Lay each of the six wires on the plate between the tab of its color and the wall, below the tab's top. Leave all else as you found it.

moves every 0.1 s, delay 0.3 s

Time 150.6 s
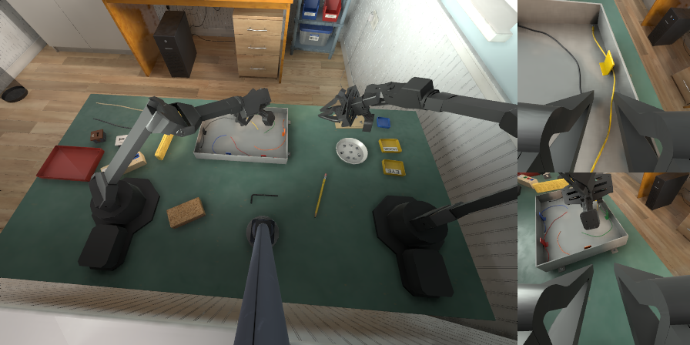C564 R559630373434567532544500590024 L480657400443571540544485589024

L511461507501500500500
L513454509
L511456508
L507463505
L503474502
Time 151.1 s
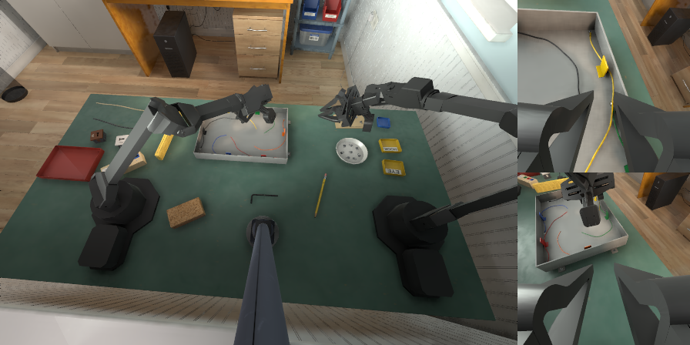C564 R559630373434567532544500590024 L482651401442571540544487589024

hold
L500486501502499497500
hold
hold
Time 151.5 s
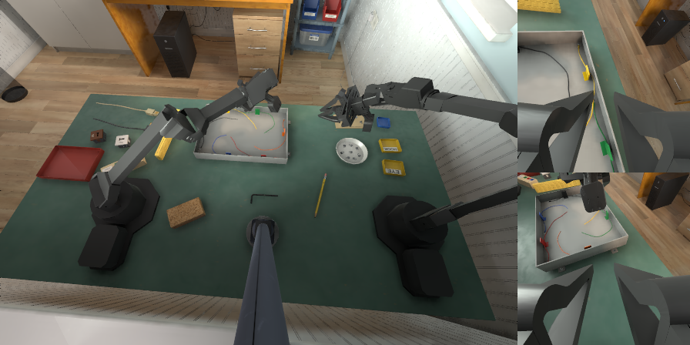C564 R559630373434567532544500590024 L484643403442571540544487589024

R499492502502500501540 L496481501502500498540
R499492502502500501540 L488476498501501499540
R499492502502500501539 L480469495501501498540
L466465490501502499532
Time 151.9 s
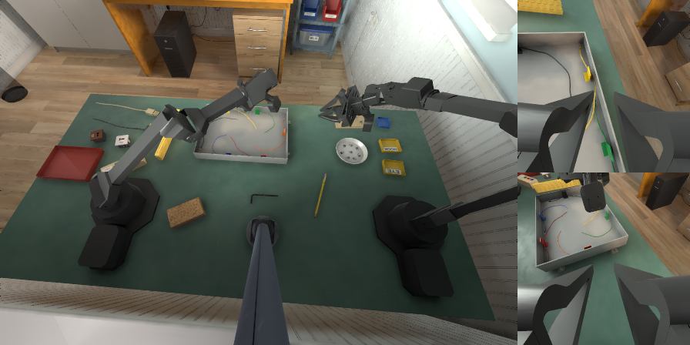C564 R559630373434567532544500590024 L484644402441571539544487589024

L453467484500503500500
L443469481500504502500
L438470480500505503500
L437472480499505503500
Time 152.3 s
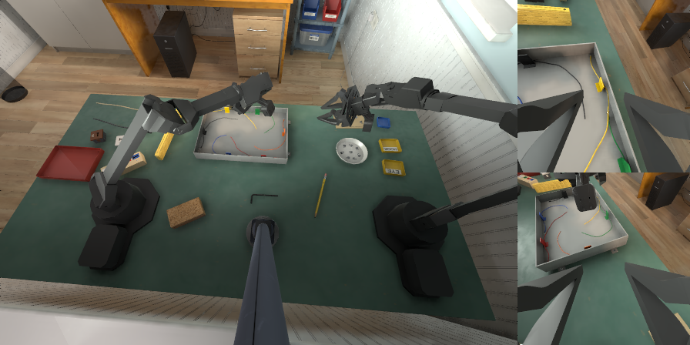C564 R559630373434567532544500590058 L477640400441570539546489588057

L437473480499506503500
L439473479499505503500
L442473479500505502500
L451476482500504502500
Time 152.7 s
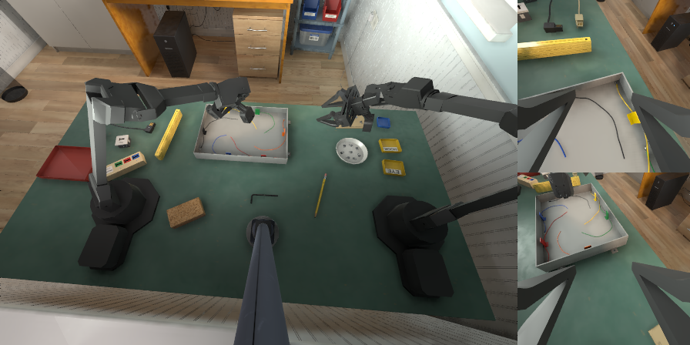C564 R559630373434567532544500590066 L458635392439568540551495586066

L462480487501504501500
L476484493
hold
hold
